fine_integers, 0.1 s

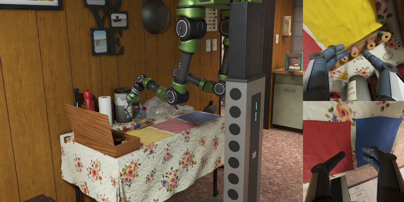R 467 -210 118, -2 -31 -95, -7 -95 31, 39, tips 0 -29 145, 12 27 147, -12 27 147. L 570 152 116, 0 1 -100, 67 74 0, 44, tips 0 31 145, 12 -30 147, -12 -30 146. Base. Camera -782 1545 647, 64 -74 -22, -76 -65 -3
46654,-20993,11802,28265,-1004,-180,3937,0,-2898,14539,1152,2749,14651,-1151,2749,14651,56962,15237,11626,-11249,-29272,-64,4370,0,3101,14501,1151,-2969,14669,-1151,-2990,14649,0,0,0

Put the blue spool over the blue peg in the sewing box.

46652,-20983,11801,28272,-1004,-184,3962,0,-2907,14585,1152,2785,14659,-1151,2785,14659,59439,10057,10650,-12667,-28757,89,4408,0,3107,14496,1152,-3032,14658,-1152,-3018,14640,-1,0,0
